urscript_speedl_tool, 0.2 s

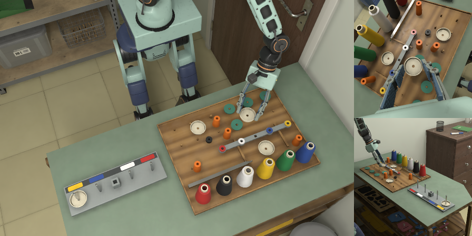R 241 1130 652, -20 90 -40, -89 0 46, 56. Base. Camera 1221, -2 87 48, 100 2 0

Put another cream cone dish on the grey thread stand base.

speedl(in_tool([0.188, 0.132, 0.054, -0.10, -0.05, 0.16]), a=5)
rq_move(158)
set_base([0.000, 0.000, 0.00])
